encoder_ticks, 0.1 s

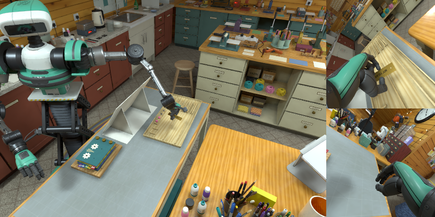R joints 29 16 -47 93 23 -38 7, 520 77 128, 31 27 -91, 66 62 41, 4, tips 15 37 124, 23 56 126, 6 56 126, -10 40 66, -21 39 60. L joints 78 104 -113 75 72 -80 125, 97 742 108, -6 -7 -100, 85 -53 -2, 12, tips 17 -28 107, 18 -65 108, 6 -45 64, -10 -42 57, -22 -41 52. Torso joints 352. Base. Camera 1126 609 977, -79 5 -61, 5 100 1
2373,2232,1508,3108,2315,1611,2124,4,15,37,124,23,56,126,6,56,126,-10,40,66,-21,39,60,2930,3227,766,2905,2866,1139,3475,12,17,-28,107,18,-65,108,6,-45,64,-10,-42,57,-22,-41,52,352,0,0,2048

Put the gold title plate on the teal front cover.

2373,2233,1508,3109,2316,1611,2124,4,15,37,125,23,55,125,6,55,126,-10,41,66,-21,39,60,2929,3238,788,2952,2840,1129,3481,9,17,-29,105,18,-62,107,6,-45,64,-10,-42,57,-21,-41,52,352,0,0,2048
